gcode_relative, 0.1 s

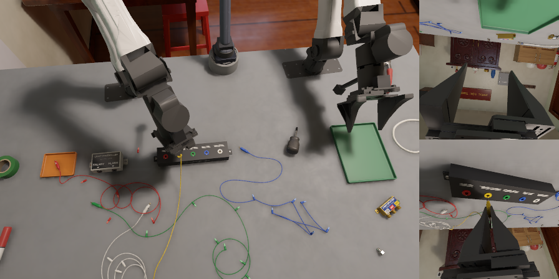R 320 -188 63, 47 19 -86, -41 91 -1, 6. L 354 298 114, 91 -7 -42, 11 99 8, 75. Camera 597 -158 713, -41 8 -91, 16 99 1

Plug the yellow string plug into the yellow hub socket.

T1 G91 G1 X-0.1 Y0.0 Z-2.8 A0.1 B-0.2 C0.0 S0.0
